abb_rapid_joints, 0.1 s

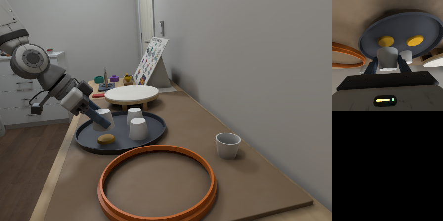R joints 0 24 131 131 20 -150, 582 60 81, 60 26 -76, -39 92 1, 55. Torso joints 470. Camera 787 -482 316, -5 93 -36, 100 4 -3
MoveAbsJ [-0.4,24.1,130.9,131.0,19.6,-149.6], vmax, fine, tool0;
g_MoveTo 54.6;
Set_torso [470.0];

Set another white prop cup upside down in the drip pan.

MoveAbsJ [-0.5,24.6,131.4,135.8,20.7,-153.9], vmax, fine, tool0;
g_MoveTo 52.7;
